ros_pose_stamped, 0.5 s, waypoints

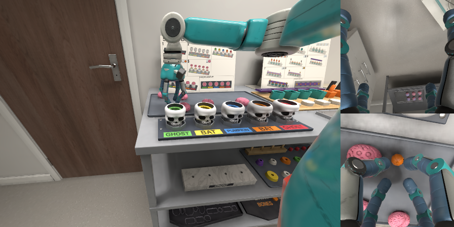R 441 -331 55, 0 0 -100, 95 31 0, 28, tips 0 -21 123, 21 0 123, 0 21 123, -21 0 123. L 396 370 265, 0 0 -100, 0 -100 0, 126, tips 0 73 123, 73 0 123, 0 -73 123, -73 0 123. Base. Head -41 29. Camera 145 -60 214, 66 -58 -48, -66 -75 0
right_pose: {position: {x: 0.4411, y: -0.3306, z: 0.0549}, orientation: {x: -0.589, y: -0.808, z: -0.001, w: 0.002}}
right_gripper: {position: 0.0281}
right_thumb: {thumb_x: 0.0000, thumb_y: -0.0210, thumb_z: 0.1230}
right_index: {index_x: 0.0205, index_y: 0.0000, index_z: 0.1230}
right_middle: {middle_x: 0.0000, middle_y: 0.0206, middle_z: 0.1232}
right_ring: {ring_x: -0.0206, ring_y: 0.0000, ring_z: 0.1229}
left_pose: {position: {x: 0.3962, y: 0.3704, z: 0.2652}, orientation: {x: 1.000, y: 0.001, z: -0.001, w: 0.000}}
left_gripper: {position: 0.1261}
left_thumb: {thumb_x: 0.0000, thumb_y: 0.0727, thumb_z: 0.1231}
left_index: {index_x: 0.0728, index_y: 0.0000, index_z: 0.1231}
left_middle: {middle_x: 0.0000, middle_y: -0.0728, middle_z: 0.1231}
left_ring: {ring_x: -0.0728, ring_y: 0.0000, ring_z: 0.1231}
base: {forward: 0.0000, left: 0.0000, turn_left: 0.000}
head: {pan: -0.722, tilt: 0.498}

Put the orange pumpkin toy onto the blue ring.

right_pose: {position: {x: 0.4417, y: -0.3306, z: 0.0205}, orientation: {x: -0.574, y: -0.819, z: 0.000, w: -0.002}}
right_gripper: {position: 0.0254}
right_thumb: {thumb_x: 0.0000, thumb_y: -0.0188, thumb_z: 0.1232}
right_index: {index_x: 0.0186, index_y: 0.0000, index_z: 0.1221}
right_middle: {middle_x: 0.0000, middle_y: 0.0186, middle_z: 0.1222}
right_ring: {ring_x: -0.0186, ring_y: 0.0000, ring_z: 0.1219}
left_pose: {position: {x: 0.3961, y: 0.3703, z: 0.2652}, orientation: {x: 1.000, y: 0.001, z: -0.001, w: 0.001}}
base: {forward: 0.0001, left: -0.0001, turn_left: 0.000}
